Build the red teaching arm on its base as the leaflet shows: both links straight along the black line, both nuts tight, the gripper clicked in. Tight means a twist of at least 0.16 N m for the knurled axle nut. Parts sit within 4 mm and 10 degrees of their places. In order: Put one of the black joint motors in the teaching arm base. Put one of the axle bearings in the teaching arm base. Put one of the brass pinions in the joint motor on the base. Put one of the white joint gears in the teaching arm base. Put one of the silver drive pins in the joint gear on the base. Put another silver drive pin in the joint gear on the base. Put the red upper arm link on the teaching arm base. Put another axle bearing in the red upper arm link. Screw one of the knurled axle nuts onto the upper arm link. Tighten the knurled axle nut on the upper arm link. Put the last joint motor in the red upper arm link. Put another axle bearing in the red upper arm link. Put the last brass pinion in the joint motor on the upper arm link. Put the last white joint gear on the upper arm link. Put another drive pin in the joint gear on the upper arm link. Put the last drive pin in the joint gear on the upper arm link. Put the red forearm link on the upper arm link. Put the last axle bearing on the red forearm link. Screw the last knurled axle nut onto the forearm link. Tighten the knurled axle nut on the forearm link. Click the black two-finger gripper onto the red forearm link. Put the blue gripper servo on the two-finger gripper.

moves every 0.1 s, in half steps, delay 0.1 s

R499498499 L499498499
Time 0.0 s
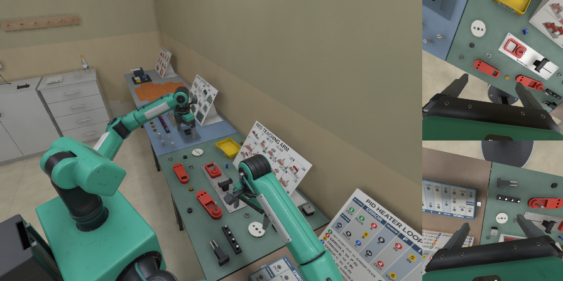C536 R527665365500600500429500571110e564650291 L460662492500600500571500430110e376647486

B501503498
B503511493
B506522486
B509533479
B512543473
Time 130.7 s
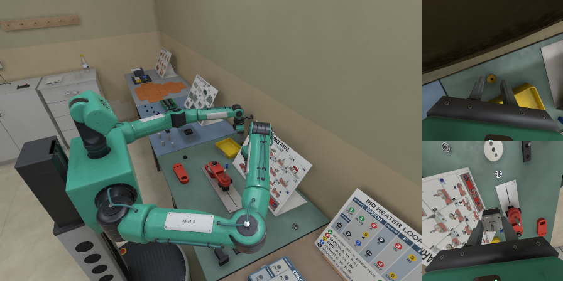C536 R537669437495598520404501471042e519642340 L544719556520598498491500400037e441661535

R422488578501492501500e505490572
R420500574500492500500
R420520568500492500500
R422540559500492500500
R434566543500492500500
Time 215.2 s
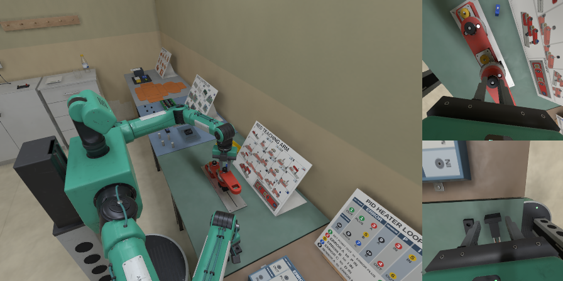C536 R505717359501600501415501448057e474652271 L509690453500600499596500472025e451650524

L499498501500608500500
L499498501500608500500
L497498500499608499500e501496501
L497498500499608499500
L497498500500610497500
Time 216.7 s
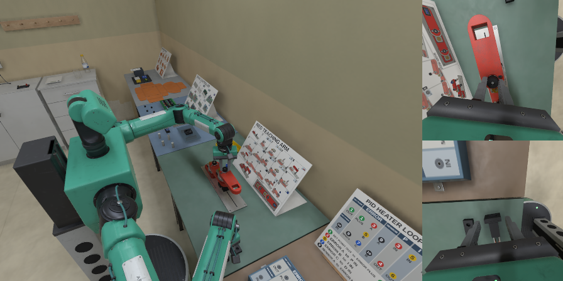C536 R505717358501600501415501448057e474652271 L509690453499600499400499506025e451649524

L497498500500608497500
L499498501500608497500e501496499
L499498501499608499500
L499498501499608499500
L497498500499608499500
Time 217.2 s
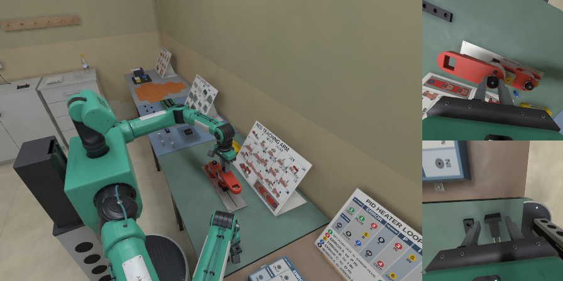C536 R505717359501600501415501448057e474652271 L509690453499600499449500586025e450649524

L497498500500610497500
L497498500500610497500e501498499
L497498500499608499500
L497498500499600499514
L497498500500566500509
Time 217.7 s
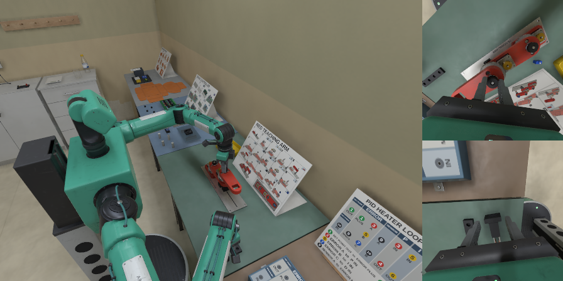C536 R505717359501600501415501448057e474652271 L509690453500600500542500591025e450649524

hold
L499500501500504500500
L499500501499492499500
L496498502499456499500e501494501
L496498502500418500500
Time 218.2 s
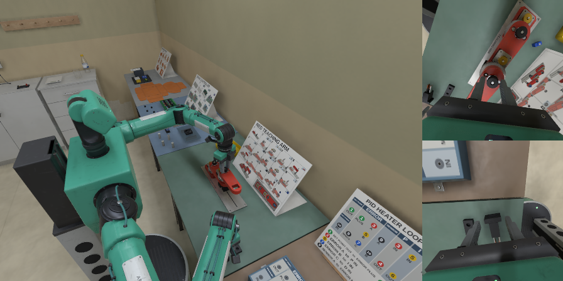C536 R505717358501600501415501448057e474652271 L509691453500600499565500576034e451650524

L497498500500396500500
L497498500499392501500
L499498501499392501500e501500499
L497498503500392500500
L496498502500390500500
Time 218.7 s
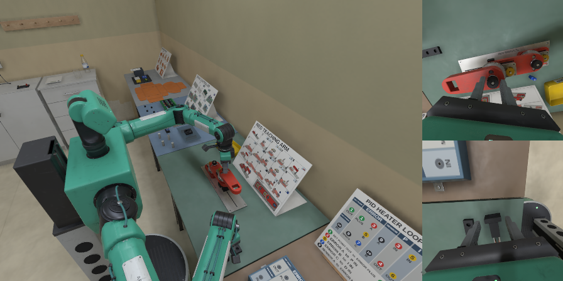C536 R505717358501600501415501448057e474652271 L509691453500600499486501599034e450650525

L497498500500390500500
L499498501500392503500e501496499
L497498500499392501500
L497498500500392500500
L497498500500392500500
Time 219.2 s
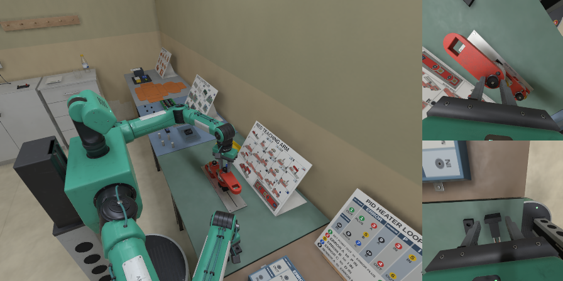C536 R505717358501600501415501448057e474652271 L509690453500600499410500543034e450649525

L499498501501392501500e501496499
L496498502500392500500
L497498500500392500500
L497498500499392501500
L499498501499390501500e503498497
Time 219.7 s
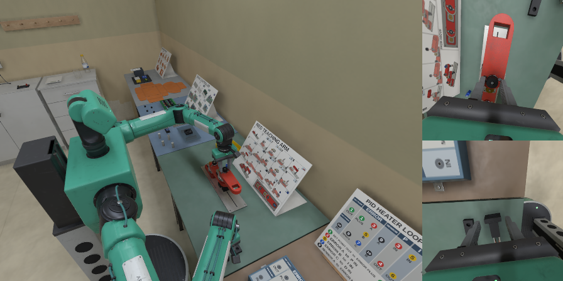C536 R505717358501600501415501448057e474652271 L509690453500600499413500450034e450649525

L496498502500392500500
L496498502500392500500
L497498500499392501500
L499498501499390501500e501500499
L499498501500392500500
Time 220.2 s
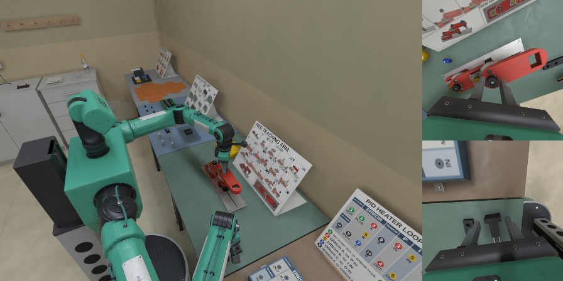C536 R505717359501600501415501448057e474652271 L509690453500600499492499400034e450650525

L497498500500392500500
L497498500500392500500
L496498502500392500500e501498499
L496498502500392500500
L497498500499392501500
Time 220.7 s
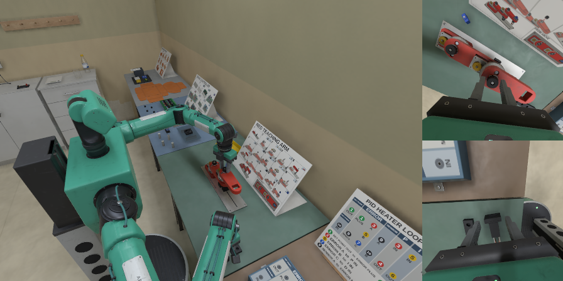C536 R505717359501600501415501448057e474652271 L509690453500600499578500438034e450650524

L499500501499392501500e500502500
L499500501500390500500
L497498500500398500500
L497498500500436500500
L497498500500474500500
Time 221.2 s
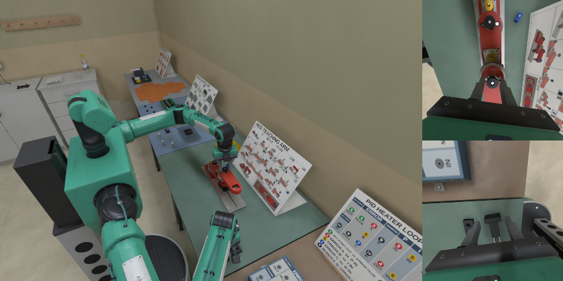C536 R505717359501600501415501448057e474652271 L509691453500600499596501528034e450650524

hold
L496498502500500500466
hold
hold
hold
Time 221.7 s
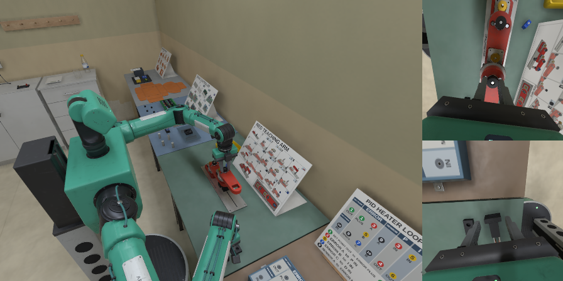C536 R505717358501600501415501448057e474652271 L509691453500600499592501539025e450650524

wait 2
L499498501500544500500
L499498501501588499500e500494500
L499498501500606497500
L497498500499608499500
L499498501499608499500
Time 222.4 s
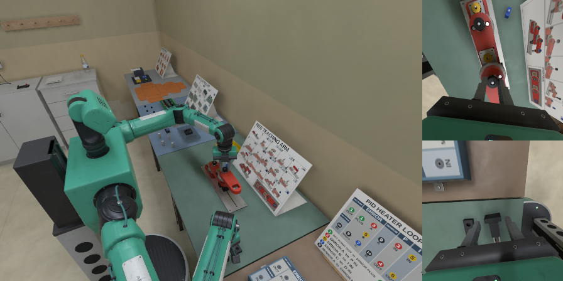C536 R505717359501600501415501448057e474652271 L509691453500600499600500491025e450649525

L499498501500608497500
L497498500500608497500e501496499
L497498500501608499500
L497498500500610500500
L497498500499610499500
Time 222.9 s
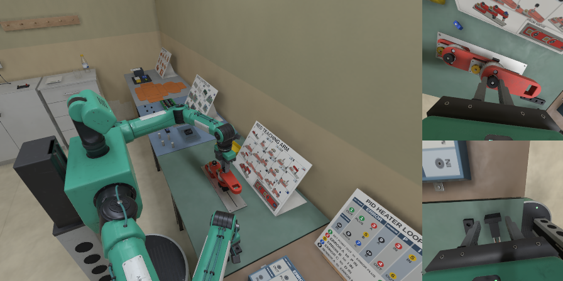C536 R505717359501600501415501448057e474652271 L509691453500600500549500413025e450649524

L497498500499608499500
L497498500499608499500e501496499
L497498500500608500500
L497498500500608500500
L497498500499608499500
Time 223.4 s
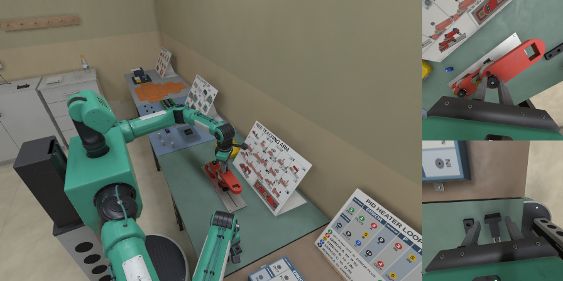C536 R505717359501600501415501448057e474652271 L509691453500600499455499411025e450649525

L497498500499610499500
L497498500499610499500e501498499
L497498500501608499500
L497498500501608499500
L497498500499608499500
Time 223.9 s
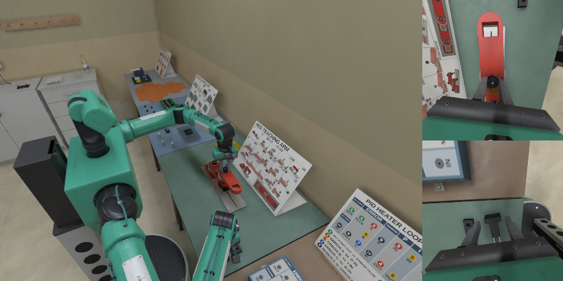C536 R505717359501600501415501448057e474652271 L509691453500600499401500487025e450649525

L497498500499608499500
L497498500499608499500e503496497
L497498500501610499500
L497498500500610497500
L497498500499608499500
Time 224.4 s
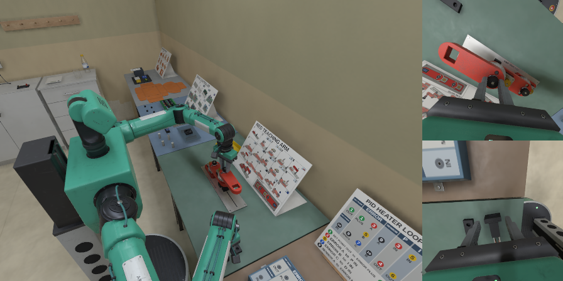C536 R505717359501600501415501448057e474652271 L509691453499600500433500575025e451649524

L497498500499608499500
L496498502499608499500e501500499
L496498502499608499500
L496498502500608500500
L496498502500602500515
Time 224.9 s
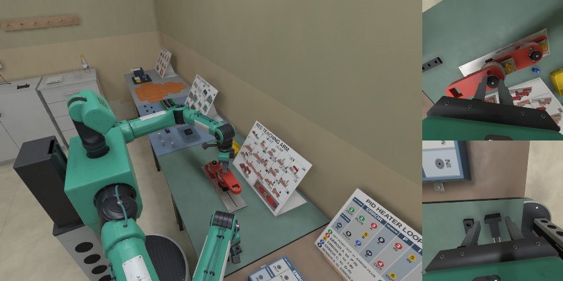C536 R505717358501600501415501448057e474652271 L509691453500600499524501597025e450650525

L497498500500566500509
hold
hold
L499498501500492500500e501494499
L497498503500456500500e500494500
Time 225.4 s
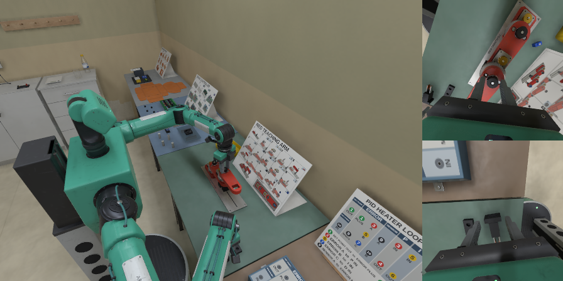C536 R505717359501600501415501448057e474652271 L509691453500600500567500574034e451650524

L496498502500416500500
L497498500500392500500
L497498500500388500500e501500499
L499498501500388500500
L496498502500388500500
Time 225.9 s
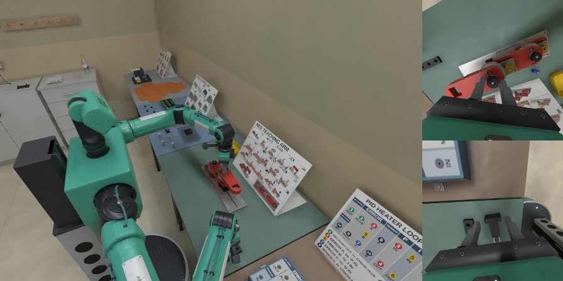C536 R505717359501600501415501448057e474652271 L509691453500600499503501600034e451650524

L497498500500388500500e501498499
L497498500500388500500
L499498501500388500500
L497498500500388500500
L497498503500388500500e501500499
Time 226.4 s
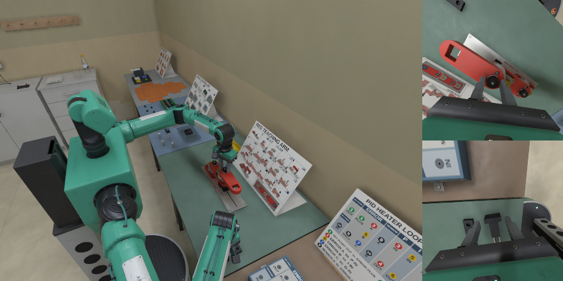C536 R505717358501600501415501448057e474652271 L509691453500600499417500556034e450649525

L496498502499388501500
L497498500499388501500
L497498500500388500500e501496499
L499498501500388500500
L497498503500388500500
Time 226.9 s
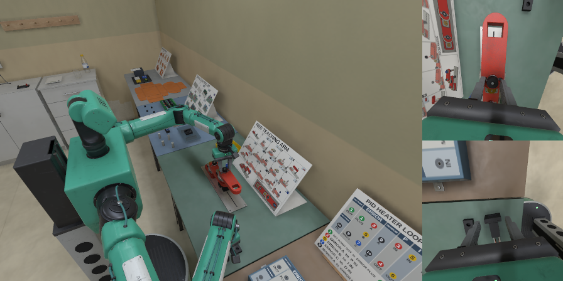C536 R505717359501600501415501448057e474652271 L509691453500600499408500460034e450650525

L497500500499388501500
L497498500499388501500e501498499
L497498500500388500500
L497498503500388500500
L497498500499388501500
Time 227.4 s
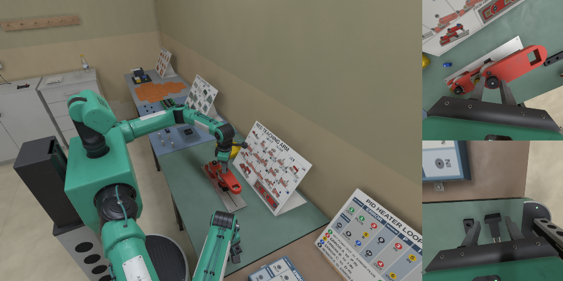C536 R505717359501600501415501448057e474652271 L509691453500600499485499401034e450649525

L499498501499388501500e501498499
L497498500500388500500
L496498502500388500500
L496498502500388500500
L499498501500396500500
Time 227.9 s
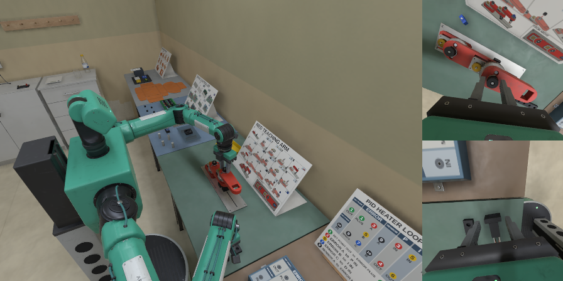C536 R505717358501600501415501448057e474652271 L509691453500600499575499434034e450650525

L497498500500434500500e501496499
L497498500499474501500
hold
L497498500500500500466
hold
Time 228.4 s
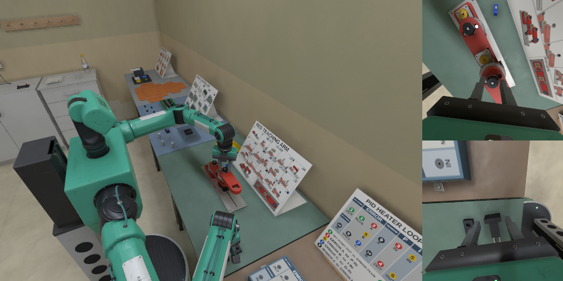C536 R505717358501600501415501448057e474652271 L509691453499600499598500479034e450649525

hold
hold
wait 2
R497512500 L497498500500544500500
R497528500 L497500500499586499500
R499540499 L497500500499606499500
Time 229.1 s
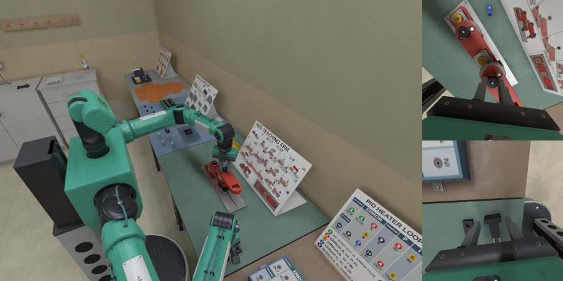C536 R505719358501600501415501448057e474653271 L509691453500600499591500459025e451649524

R500542500 L497498500500608497500
R499534501 L497498500501610499500e500494500
R496522502500500500460 L497500500500608500500
R497508500500500500460 L497498500500608500500
R499500501500500500460 L497498500499608499500
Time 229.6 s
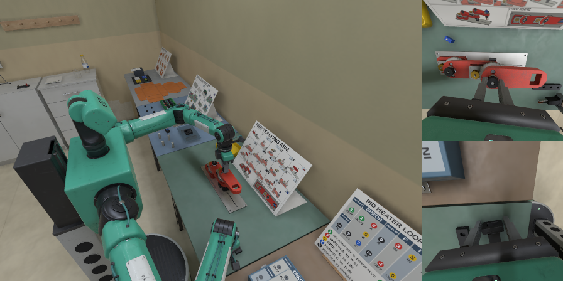C536 R505727358500600501415501448043e475654272 L509691453500600499519500402025e451649524

R499498501500500500490 L497498500499608499500
R499498501500500500490 L497498500500608500500e499498501
R497498500500500500490 L497498500500608500500
L497498500499608499500
L497498500499608499500
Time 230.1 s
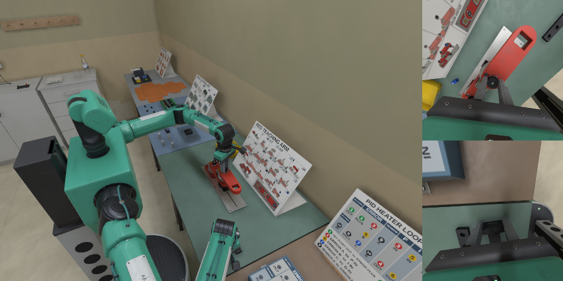C536 R505727358500600501415501448044e476654272 L509691453500600499429499429025e451649524

L497498503500610500500e500498500
L497498503501610499500
L497498500500610497500
L497500500499610499500
L499500501500610500500e500498500
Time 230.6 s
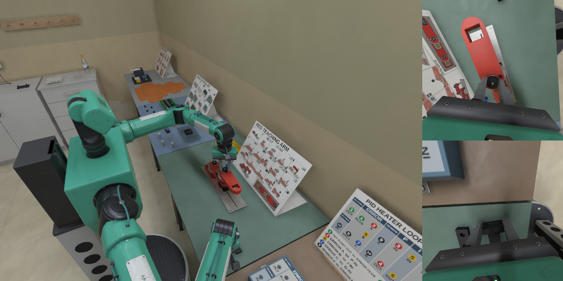C536 R505727358500600501415501448044e475654272 L509691452500600499402500518026e450650525

L499500501501610499500
L497498500501602499500
L497498500499566499500
L497498500499528499500
hold
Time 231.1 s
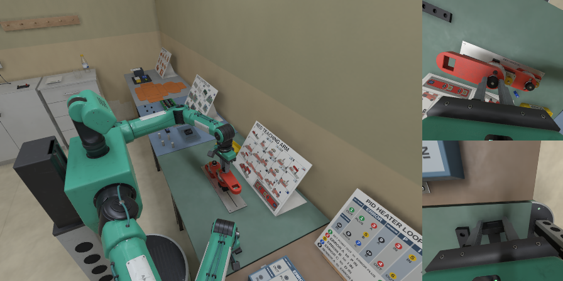C536 R505727358500600501415501448044e475654272 L509691453500600499442501582025e450650524

hold
R502484504498492493500 L499498501500500500515
R508468510496484486500 L499496501500500500509
R518452522493476481500 L497482503
R526448534493474478500 L496470510
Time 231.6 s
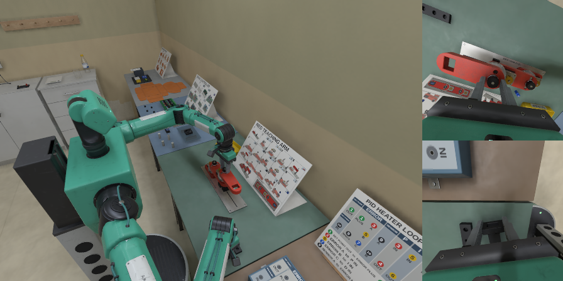C536 R506723360506600500419505442044e476654272 L509691453500600499443501582034e450650524

R529446542492472476500 L502474537500490500500
R532446545490472475500 L505488563500480500491
R531446547492472474500 L504504579500472500500
R529448548492472474500 L504518582500468500500e470508543
R527448548492474474500 L505526578500468500500e467512540
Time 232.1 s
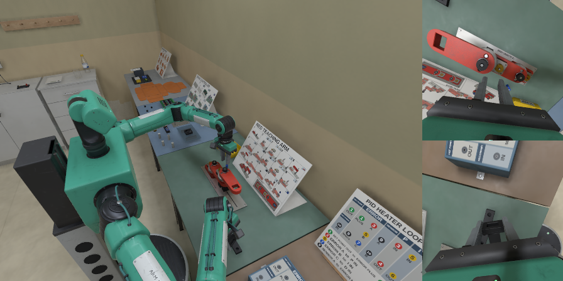C536 R514710371529596497439516423044e486656280 L510688466500600499432500573025e446648530

R527446548492474474500 L507530576500468500500e472512534
R527446548493474472500e540492542 L507536576500468500500
R525446550493474472500 L505538575501466499500
R523442553493476472500 L504540571501466499500
R518446551491476471500 L502552566500468500500
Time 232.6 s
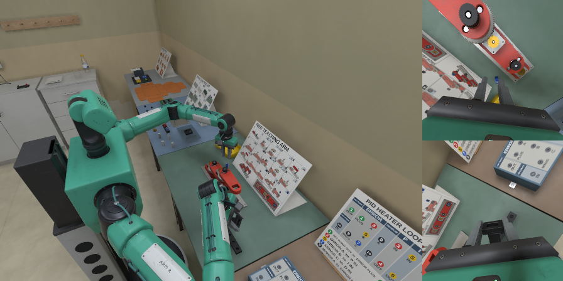C536 R521697383551586500463522410044e496655290 L512697485500600499413501549025e438651540

R521444551493476469500 L506558559500468500500
R520444550493478469500 L503562551500468500500
R515444552494478471500 L500558535501468499500
R513444555496478469500 L500550521501470499500
R511442553494478468500 L500536508500476500500
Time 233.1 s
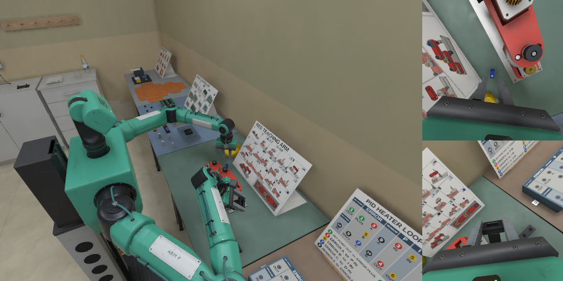C536 R526683396572569507488522403044e505653301 L513712498500600499403500523025e432659544

R508442553494478468500 L500522503500484500500
R507442555494478468500 L497510500500492500500
R503442556495480466500
R499442558495480466500
R495446560497480468500
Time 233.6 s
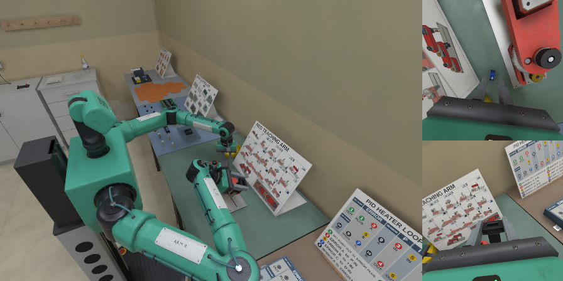C536 R529668411586547519513517402044e511650312 L513717499500600499401500512025e431663544

R490450561498482466500
R485460562500482465500
R477486558500482465500e517502547
R474512549498484466500
R479532532500484467500
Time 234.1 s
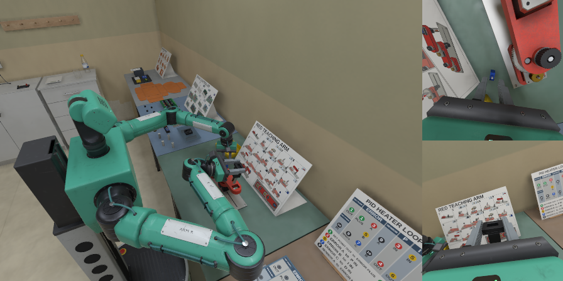C536 R525660426592519533532509406044e516648324 L513717499500600499401500513025e432662544

R487538518501486472500
R493532505502490477500
R496520502501494484500
R497508500
R497502500
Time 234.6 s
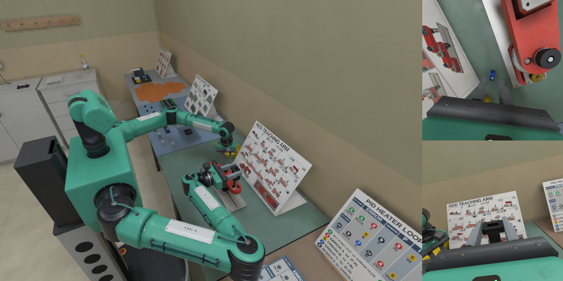C536 R523668430591500542542502409044e516655326 L513716499500600499401500513025e432662544

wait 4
L499498499
R497498497
hold
hold
hold
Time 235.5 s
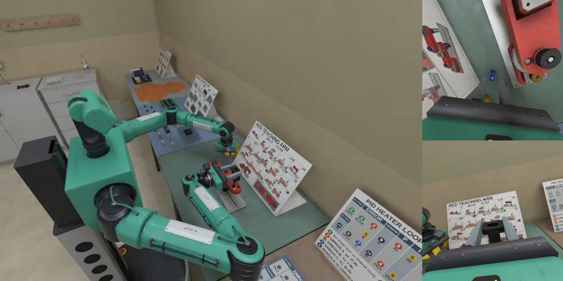C536 R523668429591500542542502409044e516655326 L513716499500600499401500513025e432662544

R497500500500498500500
R499502499
R499506499
R499508499
R497510500
R497510500
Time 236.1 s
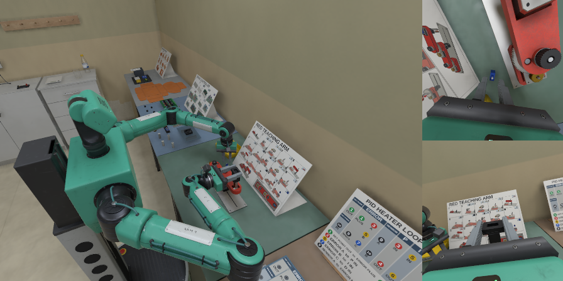C536 R523670429591501542542502409044e516656325 L513716499500600499401500513025e432662544

R497510500
R499510499
R499510499 L499498499
R499510499
R497510500
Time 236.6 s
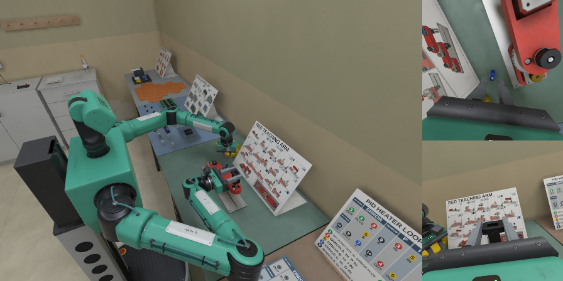C536 R523673429591501542542502409044e515658325 L513716498500600499401500513025e432662544

R497510500
R497510500
R497510500
R497510500
R497510500
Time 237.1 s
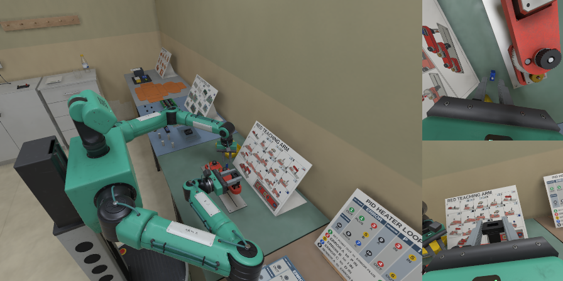C536 R523676429591501542542502409044e515660325 L513716498500600499401500513025e432662544

R497510500
R497508500
hold
hold
hold
R497498500500500497500
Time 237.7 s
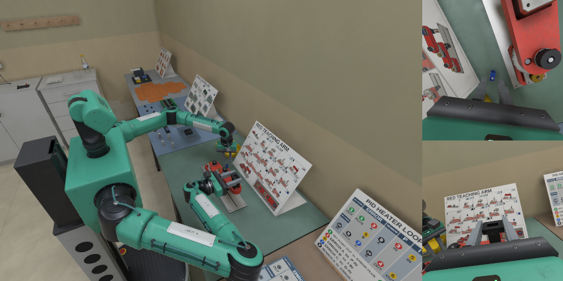C536 R523678429591501542542502409044e515661325 L513716498500600499401500513025e432662544

R499502501
R500504500
R499504499
R497504500
R497504500
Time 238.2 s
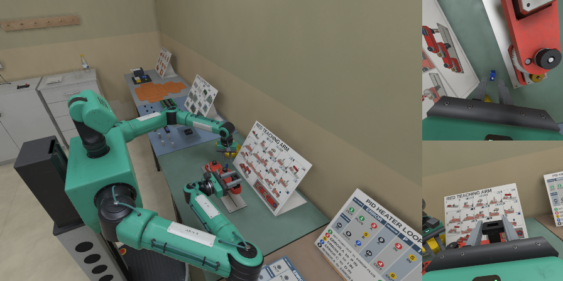C536 R524679429591500542542501409044e515662325 L513716498500600499401500513025e432662544

R497506500
R499508499
R497510500e500502506
R497510500e500502506
R497510500e500502503
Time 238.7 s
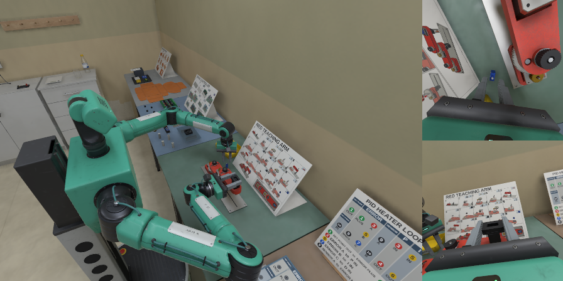C536 R523682429591500542542501409044e515663326 L513716498500600499401500513025e432662544

R499510499
R499510499
R497510500
R497510500
R497510500
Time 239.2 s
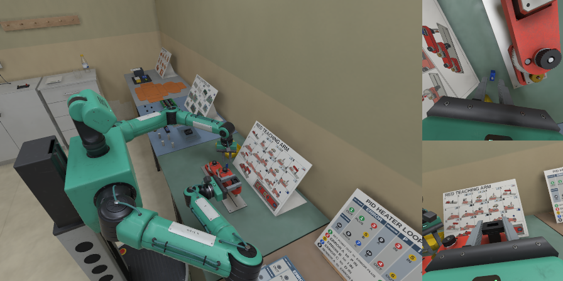C536 R523685429591500542542501409044e515664326 L513717498500600499401500513025e432662544

R499510499
R499510499
R499510499
R497510500
R497510500
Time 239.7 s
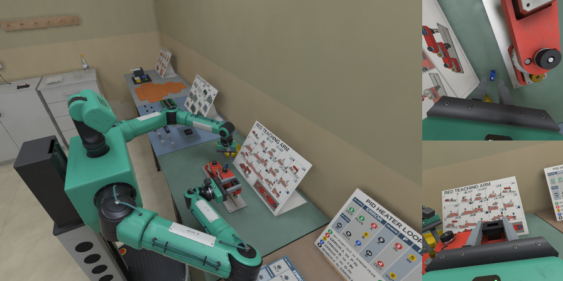C536 R524688429591500542542501409044e515666326 L513716498500600499401500513025e432662544

R497510500
R497510500
R499510501
R500510500
R499508499
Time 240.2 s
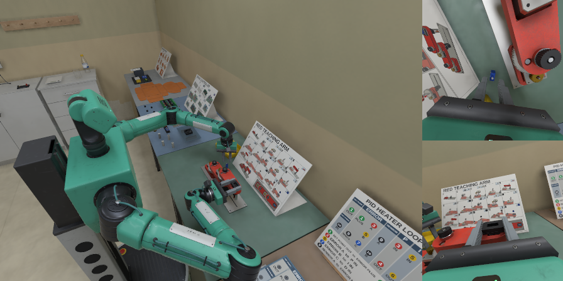C536 R524691429591500542542501409044e514668327 L513716498500600499401500513025e432662544

hold
hold
hold
R500500500 L499512499
R501498501 L499526499
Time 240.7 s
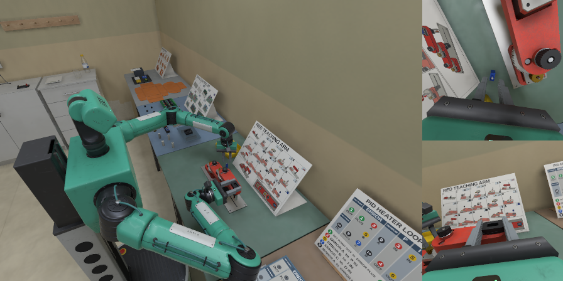C536 R524692429591499542542502409044e514669327 L513717498500600499401500513025e432662544

L499532499
R501498501499502499514 L500530500501500499500
R500500500500502500509 L499526501
L497518500
L499508499
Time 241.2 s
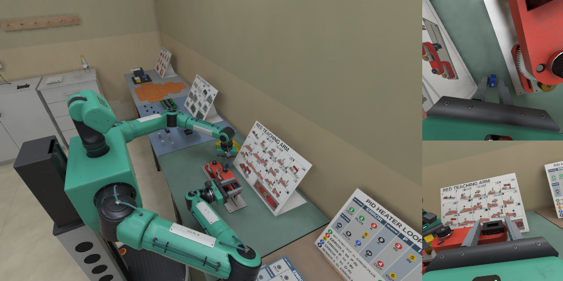C536 R524692430591500542542502409053e514668327 L514725498500600500401500513025e432666543

hold
hold
L497498500500500500475
hold
hold
hold
